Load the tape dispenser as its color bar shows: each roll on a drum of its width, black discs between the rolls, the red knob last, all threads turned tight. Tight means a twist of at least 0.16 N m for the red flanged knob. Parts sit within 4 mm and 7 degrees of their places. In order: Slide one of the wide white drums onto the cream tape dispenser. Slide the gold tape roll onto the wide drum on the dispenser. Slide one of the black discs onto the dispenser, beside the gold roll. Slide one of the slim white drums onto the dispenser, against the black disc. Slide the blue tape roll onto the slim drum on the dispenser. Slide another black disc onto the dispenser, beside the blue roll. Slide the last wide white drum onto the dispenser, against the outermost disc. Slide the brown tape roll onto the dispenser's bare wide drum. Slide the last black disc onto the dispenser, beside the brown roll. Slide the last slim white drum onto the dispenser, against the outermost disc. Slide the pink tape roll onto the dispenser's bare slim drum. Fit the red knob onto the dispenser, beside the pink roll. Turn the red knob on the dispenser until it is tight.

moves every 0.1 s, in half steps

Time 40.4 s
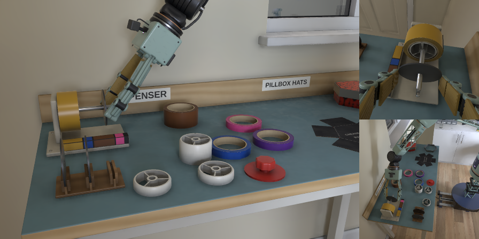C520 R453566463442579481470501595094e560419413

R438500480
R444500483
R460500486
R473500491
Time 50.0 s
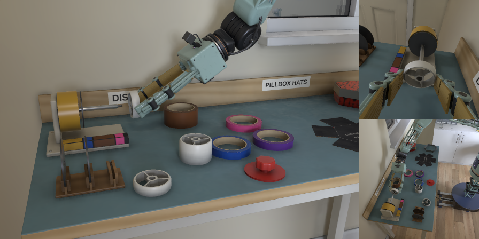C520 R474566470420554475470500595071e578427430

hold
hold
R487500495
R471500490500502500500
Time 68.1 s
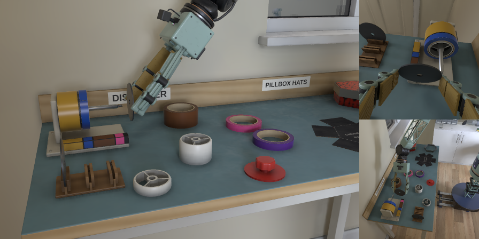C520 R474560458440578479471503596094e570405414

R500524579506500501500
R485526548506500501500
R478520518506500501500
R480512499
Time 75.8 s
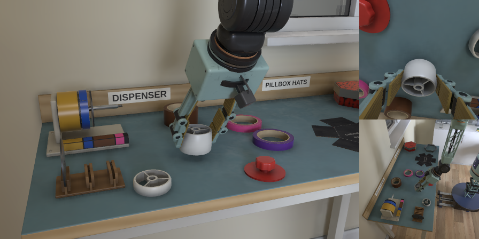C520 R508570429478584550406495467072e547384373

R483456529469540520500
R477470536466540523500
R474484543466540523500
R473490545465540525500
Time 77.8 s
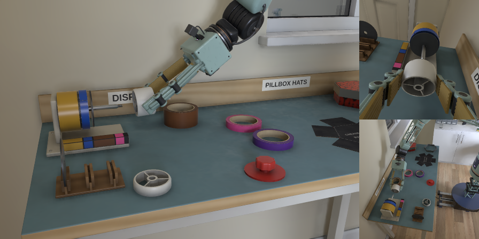C520 R478564471423559475469500595072e580422429

R482512500496504507500
hold
hold
hold
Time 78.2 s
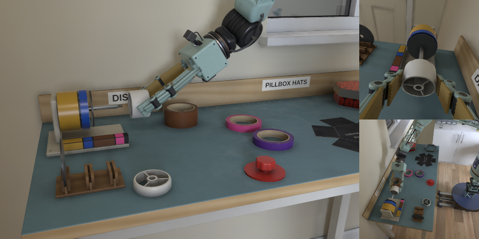C520 R475566471421556475470500596072e579425430

R485502495
R470500489
R466502487
R471500490
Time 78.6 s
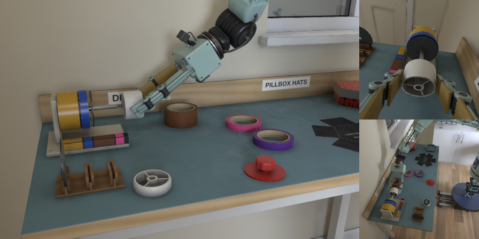C520 R470566469421556475470501595072e576426428

R473500491
R471500490
R462500487
R450500484
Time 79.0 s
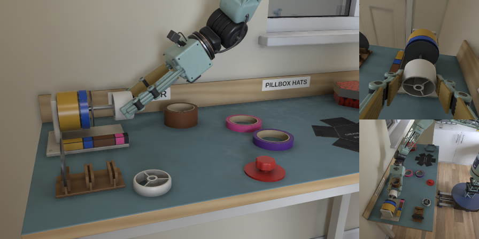C520 R463566467421556475470501595072e572427426

R442500482502502501500
R444500483
R456500485
R471500490
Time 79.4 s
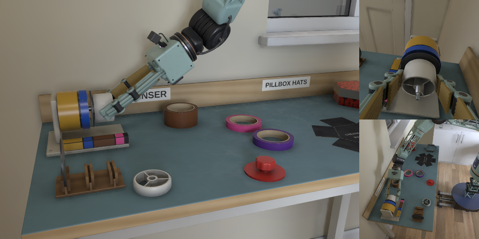C520 R452566463421556476471500596072e565429422

R487500495
hold
hold
R500500500500500500515
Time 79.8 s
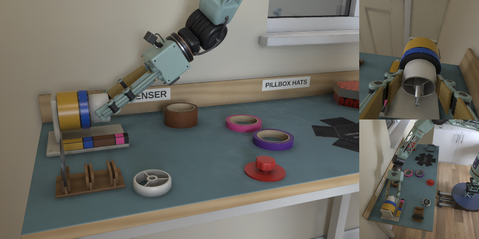C520 R450566463421556476471500596072e564430421

hold
hold
hold
R502496501
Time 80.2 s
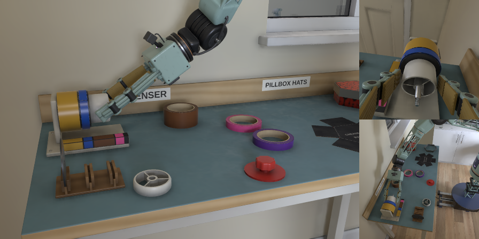C520 R450566463421556476471500596087e564430421

R510478503503500499500
R521458506508498497529
R531450509526492493500
R538456513543488486500
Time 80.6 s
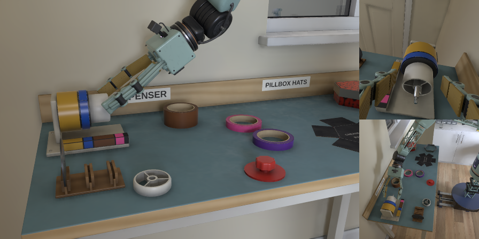C520 R454559464422559480469491595110e567420419

R543464513552484482500
R547474513556482477500
R549486514556478474500
R552488513555476472500
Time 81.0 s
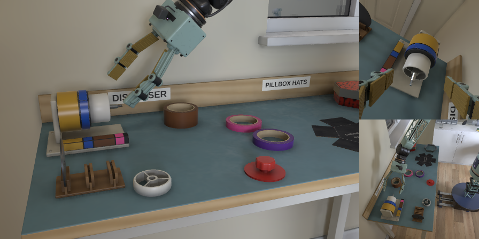C520 R464553467432574497454460579116e568400410

R553494515553476471500
R552498513551476470500
R553500515550474467500
R553500515548474466500
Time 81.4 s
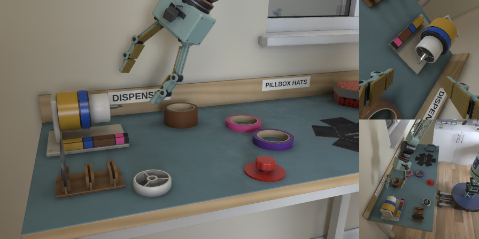C520 R476551470447583516432446549116e568388401

R554500514545472464500
R554500512546472463500
R554502512544472462500
R556506508543472459500
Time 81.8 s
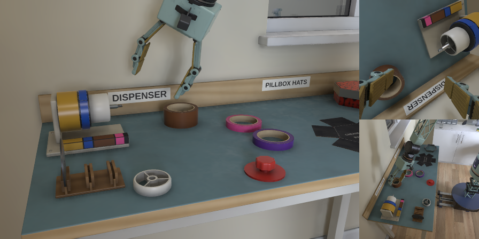C520 R486550474463586534412456515116e566382394

R557508511541472458500
R557514511540472457500
R552520513535474457500
R543524517531476462500
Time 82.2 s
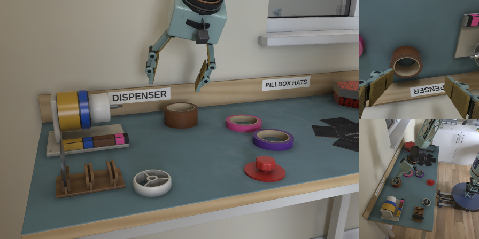C520 R498552477478583551403483484116e562382390

R530530515522486471500
R515530514512494481500
R505520507
R503508504
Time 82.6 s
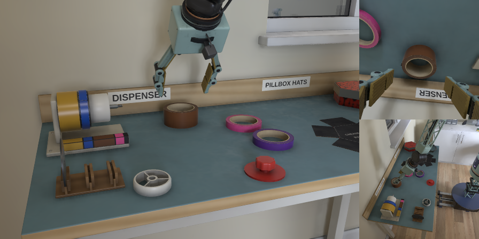C520 R502557480485580557403500476116e558387390

hold
hold
R497518510
R495538520
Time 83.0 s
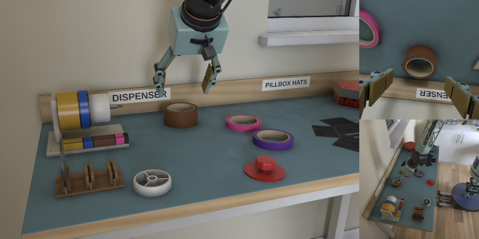C520 R502558480486580558403500476116e557389391

R494558530
R493562532
R494560526
R494552517
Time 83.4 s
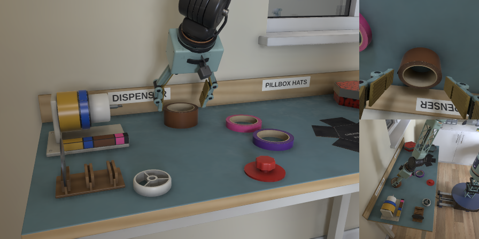C520 R501572487487581557403500477116e554401397

R495540509
R498530504
R499518502
hold
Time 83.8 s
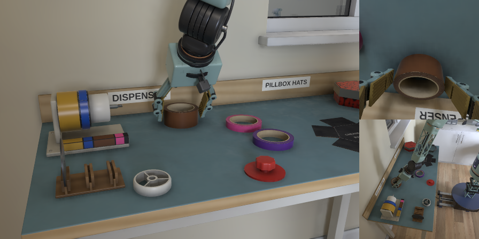C520 R500579488486580558403500476116e552407400

hold
R500500500502500501474
R500500500
hold
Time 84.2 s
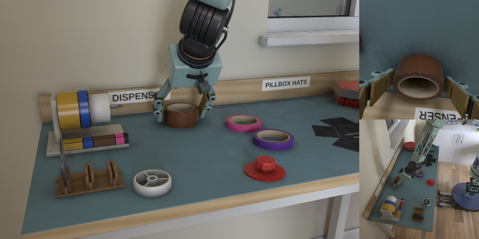C520 R500579488486580558403500476109e552407400

hold
hold
hold
hold
hold
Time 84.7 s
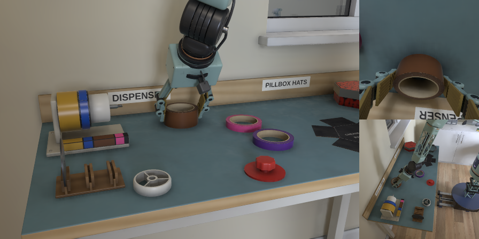C520 R500579488486580558403500476101e552407400

R498478499496502503500
R499458497494506508500
R498452495484514519500
R494462495474524529500
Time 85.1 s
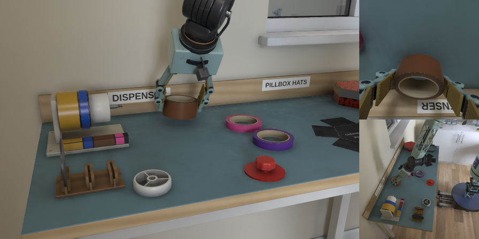C520 R500571487482583554402488485101e556401399

R489470495468530536500
R486470488465530538500
R482476486463530537500
R479478485461530536500
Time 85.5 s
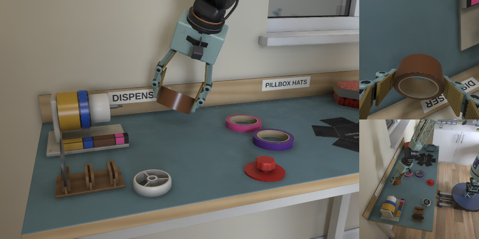C520 R497566484470588538409462515101e564394402

R474484485460528534500
R478488482460526531500
R471488486458526530500
R473494482455528531500
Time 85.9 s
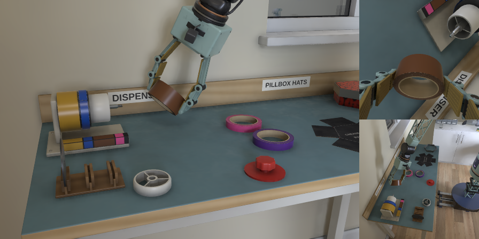C520 R491563480457588520426453547101e570394407

R471498481453528530500
R471500481453526530500
R471500481452526529500
R473500482450526528500
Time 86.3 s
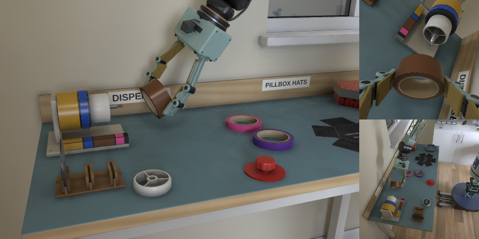C520 R485563476442581501448462577101e575400414

R471502481449524526500
R471504483447520525500
R472508484448518523500
R473508486453516521500
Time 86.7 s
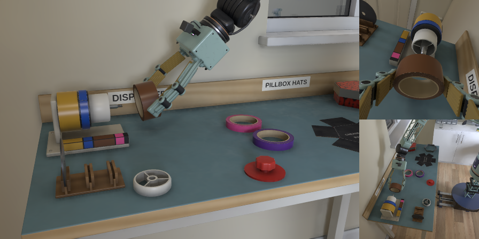C520 R479564472429569483466488593101e577412423

R475510487465512516500
R476510490478506512500
R484510492489502508500
hold
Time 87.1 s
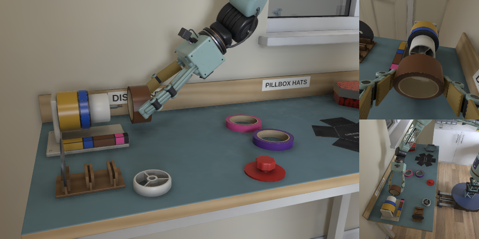C520 R474566470424560476470500595101e577422427

hold
R483500494
R462502487498500499500
R447502485
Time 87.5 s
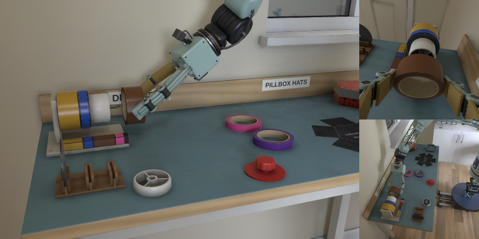C520 R469567468424560475470501595101e575424427

R447498485
R455496486
R465498489
R473498491
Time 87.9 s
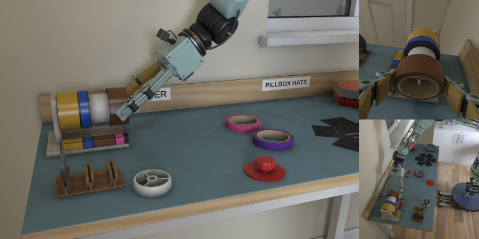C520 R460566466424560476470500595101e569426423

R471500490
R462500487
R457500487
R465500489
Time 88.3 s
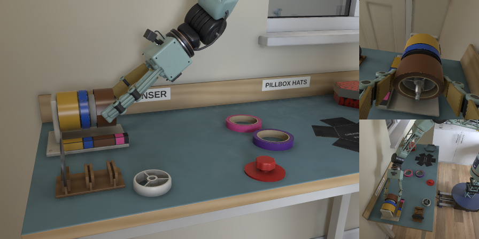C520 R451566463424561475470501595101e564428421

R477500493
R488498496
hold
hold
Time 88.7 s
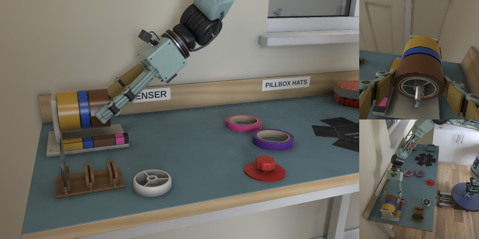C520 R449566462424560476470500595101e562429419

hold
hold
R500500500500500500514
hold
hold
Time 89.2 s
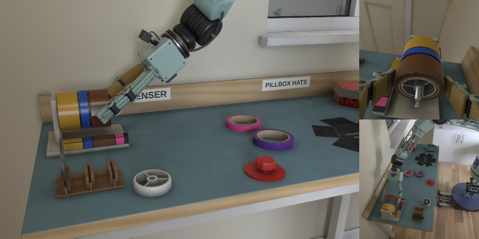C520 R449566462424560476470500595115e562429419

hold
R500500500
hold
R504490502
R512472504
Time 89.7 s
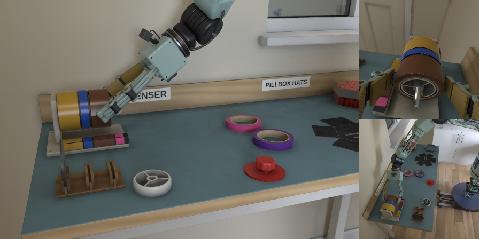C520 R450565463424560476470500595115e563428419

R521448504
R529430501
R532418489501502498496
R533416470502504496500
